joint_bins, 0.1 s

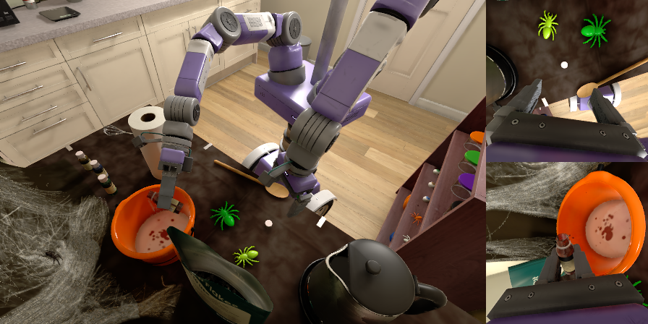R joints -12 76 26 53 132 -15 72, 694 192 178, 58 57 -59, -18 -61 -77, 27. L joints 8 26 -15 106 -9 41 151, 434 324 151, 6 -9 -99, -24 -97 7, 94. Torso joints 193. Camera 710 524 646, -38 -53 -75, -82 57 1

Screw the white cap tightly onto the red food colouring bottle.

130 126 128 134 118 138 116 46 124 136 125 123 124 128 133 146 128
